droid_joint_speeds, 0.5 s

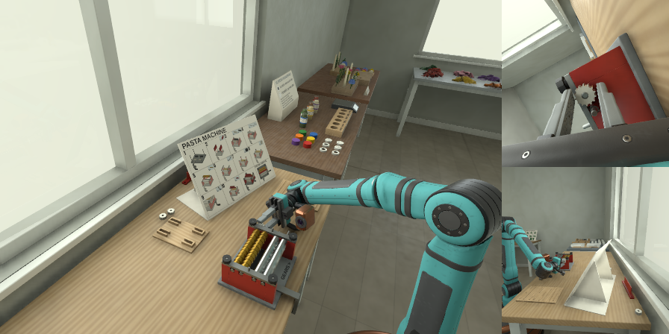R joints 34 3 121 77 101 158, 591 -97 79, 29 96 -7, -26 1 -96, 31. Base. Camera 358 576 740, 34 -78 -53, -90 -43 6

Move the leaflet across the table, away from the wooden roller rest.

[0.12, 0.06, -0.16, -0.12, 0.10, -0.29, 0.72, 0.000, 0.000, 0.000]
